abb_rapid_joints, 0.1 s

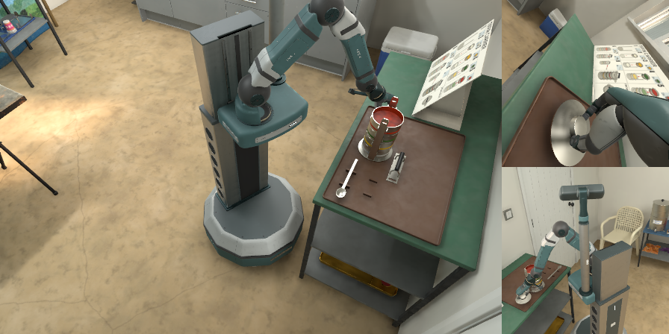R joints -68 34 119 -15 -31, 267 500 843, 34 2 -94, -4 100 0, 21, tips 15 21 124, 15 70 125, 6 43 70. Torso joints 599. Base. Camera 844 -477 1841, -53 30 -79, 54 84 -4
MoveAbsJ [-68.0,33.9,119.3,-14.8,-31.1], vmax, fine, tool0;
g_MoveTo 20.8;
Set_thumb [15.0,21.1,124.4];
Set_index [15.0,70.2,125.5];
Set_middle [6.2,43.5,69.5];
Set_torso [599.0];
Set_base [0.0,0.0,0.0];

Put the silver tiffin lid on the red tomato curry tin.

MoveAbsJ [-67.6,28.9,119.2,-9.6,-31.1], vmax, fine, tool0;
g_MoveTo 6.3;
Set_thumb [15.0,29.1,123.4];
Set_index [16.0,62.2,124.5];
Set_middle [6.2,43.5,66.5];
